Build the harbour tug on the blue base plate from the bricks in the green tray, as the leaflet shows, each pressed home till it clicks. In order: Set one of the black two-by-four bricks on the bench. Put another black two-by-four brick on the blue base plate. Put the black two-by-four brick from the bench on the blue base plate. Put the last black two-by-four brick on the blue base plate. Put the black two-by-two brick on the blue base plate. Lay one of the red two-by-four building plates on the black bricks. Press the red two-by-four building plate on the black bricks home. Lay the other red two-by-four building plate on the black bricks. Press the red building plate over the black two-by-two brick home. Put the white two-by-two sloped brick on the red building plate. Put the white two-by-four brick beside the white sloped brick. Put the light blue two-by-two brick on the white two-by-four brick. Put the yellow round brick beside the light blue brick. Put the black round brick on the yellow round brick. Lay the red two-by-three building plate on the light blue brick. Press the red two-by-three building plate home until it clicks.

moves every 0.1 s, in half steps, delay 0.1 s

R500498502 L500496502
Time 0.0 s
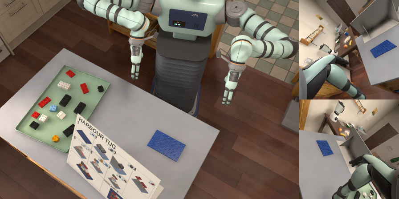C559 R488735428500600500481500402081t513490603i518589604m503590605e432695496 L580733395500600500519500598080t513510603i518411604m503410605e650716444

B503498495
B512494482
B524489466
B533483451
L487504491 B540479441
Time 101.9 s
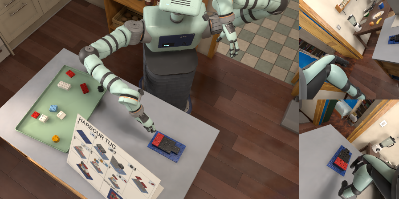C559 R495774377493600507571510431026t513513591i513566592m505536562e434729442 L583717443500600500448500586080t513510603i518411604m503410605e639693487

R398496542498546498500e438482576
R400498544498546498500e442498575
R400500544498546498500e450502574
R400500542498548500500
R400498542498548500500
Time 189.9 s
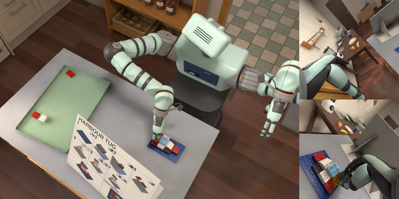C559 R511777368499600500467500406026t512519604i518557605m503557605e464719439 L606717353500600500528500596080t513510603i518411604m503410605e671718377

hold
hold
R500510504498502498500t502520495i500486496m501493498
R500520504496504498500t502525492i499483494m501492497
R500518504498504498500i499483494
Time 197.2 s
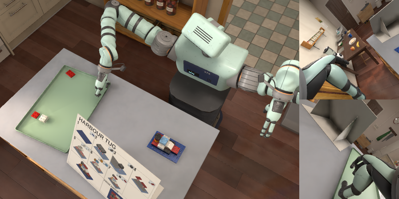C559 R443774425501600499446499416027t513512591i513566592m505536562e457729520 L605717353500600500528500596080t513510603i518411604m503410605e671718377

R421496568500506500500e524512535
R420498570502506500500e522510530
R422498570502506502500e517510522
R421496568500506502500e512506517
R422496570500506502500e507506509
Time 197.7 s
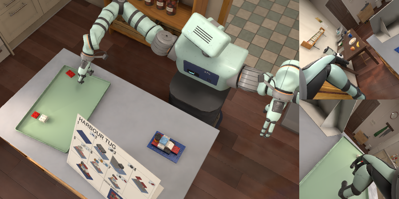C559 R420774444501600499441500419027t513512591i513566592m505536562e464732530 L605717353500600500528500596080t513510603i518411604m503410605e671718377

R422496570502506502500e500504502
R421500568502506500500e496504496
R423506565502506500500e493502493
R432518558502506502500e489504489
R451536542
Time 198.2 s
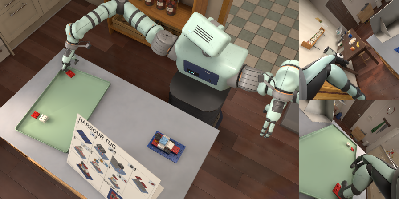C559 R398775462501600500437501422027t513512591i513566592m505536562e464734531 L605717353500600500528500596080t513510603i518411604m503410605e672717377

R471552528500504502500
R487554514500504502500
R496546504
R502534502500502502500
R504524502
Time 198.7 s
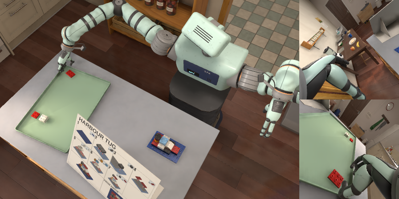C559 R390788469501600500435500424027t513512591i513566592m505536562e463735530 L605717353500600500528500596080t513510603i518411604m503410605e672717378

hold
R502500500
hold
hold
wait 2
R504496500
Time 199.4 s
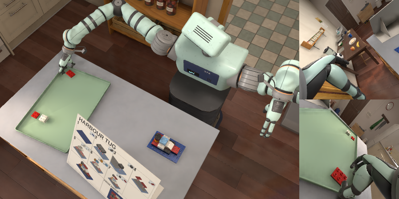C559 R390792469500600500435500424027t513512591i513566592m505536562e462735529 L605717353500600500528500596080t513510603i518411604m503410605e672717378

R506494499
hold
hold
hold
R498506486
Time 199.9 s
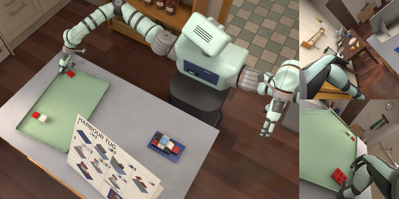C559 R390792469500600500435500424027t513512591i513566592m505536562e463734530 L605717353500600500528500596080t513510603i518411604m503410605e672717378

R493516473
R493520471
R495522476
R499518488
R500512496
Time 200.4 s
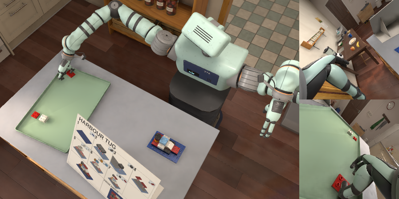C559 R388797462500600500435500424027t513512591i513566592m505536562e459733524 L605717353500600500528500596080t513510603i518411604m503410605e672717378

R499504492
R498500486
R496498480
R493498479
R493498479t500501500
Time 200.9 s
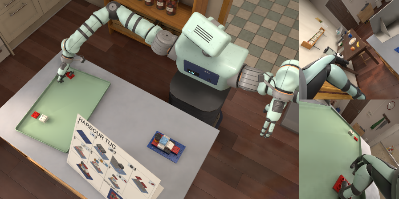C559 R387799459500600500435500424027t513512591i513566592m505536562e456732521 L605717353500600500528500596080t513510603i518411604m503410605e672717378

R496498480
R496498482
R496498486t501501500
R499498494
R502494504
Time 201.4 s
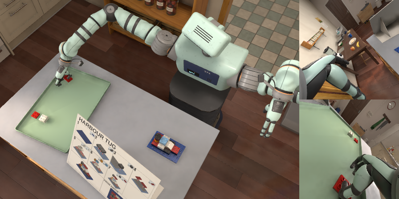C559 R386799454500600500435500424027t513512591i513566592m505536562e454732516 L605717353500600500528500596080t513510603i518411604m503410605e672717378

R505482509t501500500
R508468513
R510468521
R513474527
R513482523t499500500
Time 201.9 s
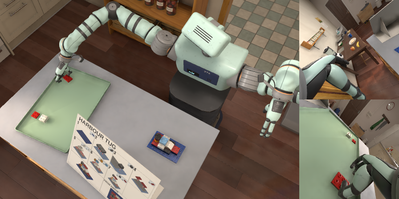C559 R387794458500600500434500424026t514513591i513566592m505536562e456732520 L605717353500600500528500596080t513510603i518411604m503410605e672717378

R510486517
R505492509
hold
R502496502
hold
R502498502
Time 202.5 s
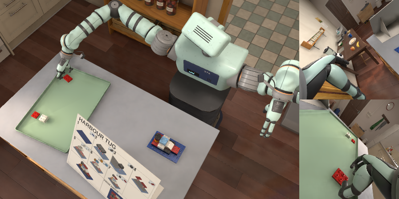C559 R388792461500600500435500424026t513513591i513566592m505536562e458733524 L605717353500600500528500596080t513510603i518411604m503410605e672717378

R502510502
R504522502
R504528500500502500500
R502528502
R502522502
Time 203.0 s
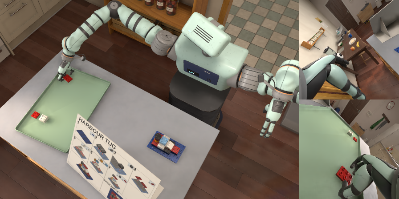C559 R389798461500600500434500425026t513513591i513566592m505536562e458733523 L605717353500600500528500596080t513510603i518411604m503410605e672717378

R502514502
R502506502
hold
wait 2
Rt501505500i501495500
hold
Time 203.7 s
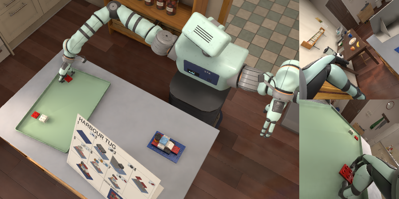C559 R389800461500600500434500425026t513513591i513566591m505536562e457732522 L605717353500600500528500596080t513510603i518411604m503410605e672717378

hold
R502500502i500496501
Ri500496501
Rt500499500i500496501
Rt500496500i501496501
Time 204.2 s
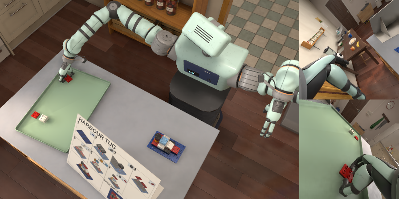C559 R389800461500600500434500425018t514518591i514560591m505536562e457732522 L605717353500600500528500596080t513510603i518411604m503410605e672717378

Rt500502499i500497499
Rt501508498i501495498m500500497
Rt501512497i501492496
R502494502
R502486502t501511498i502490497m500500497
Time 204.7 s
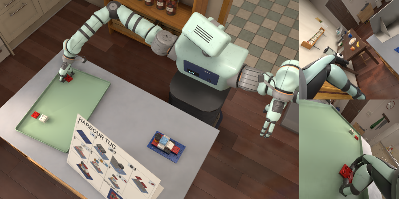C559 R389801461500600500434500425017t514518590i514558590m505537560e457732522 L605717353500600500528500596080t513510603i518411604m503410605e672717378

R502472502t501511497
R502456500m500500497
R504438500m500500497
R504418500500498498500
R517410488
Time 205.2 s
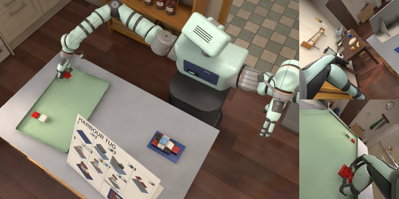C559 R389790461500600500434500425016t514519591i515558591m505537556e459732524 L605717353500600500528500596080t513510603i518411604m503410605e672717378

R541418471500496498500m500500498
R561442457e507504509
R578470443498498498500
R587488435498496496500
R589496435i501489495m500501499
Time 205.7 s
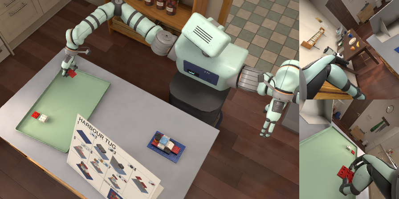C559 R403775450501600499436500423016t514519591i515558591m505537554e461732527 L605717353500600500528500596080t513510603i518411604m503410605e671718377

R589496435500496496500
R589498437
R587498435498496496500
R587498435498496496500
R589498435500496496500
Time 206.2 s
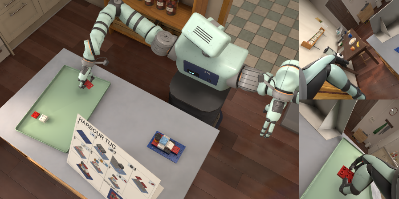C559 R427774432504600499438502421016t515519591i514558591m505538553e459730524 L605717353500600500528500596080t513510603i518411604m503410605e671718377

R587498437500496496500
R587498437498496496500
R587496437
R587496437500496498500
R585498438500496496500e476482418
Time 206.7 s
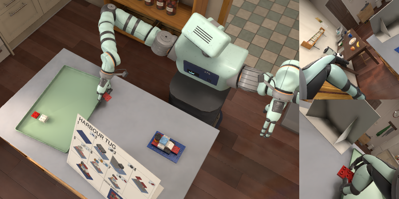C559 R451774414506600499440502420016t515519591i514558591m505538553e452727510 L605717353500600500528500596080t513510603i518411604m503410605e671718377

R587498435498496496500
R587494437498496498500
R587496437
R585498438498498496500
R585498438498496496500
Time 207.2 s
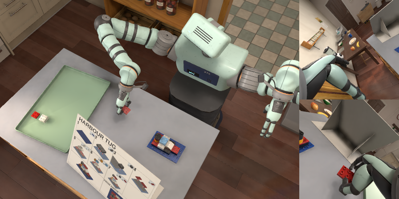C559 R475774396508600499443503418016t515519591i514558591m505538553e448722485 L605717353500600500528500596080t513510603i518411604m503410605e671718377

R586496440t499510496
R586496440498496496500e530478398
R585496438498496496500
R585496438
R584498440500496498500
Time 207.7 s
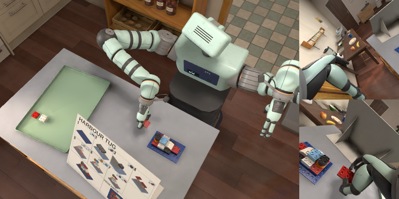C559 R498774379510599498446504416016t514519591i514558591m505538553e455716456 L605717353500600500528500596080t513510603i518411604m503410605e672717378

R576498445498496496500
R567500452
R554502460498498498500
R543508469
R530512478498498498500
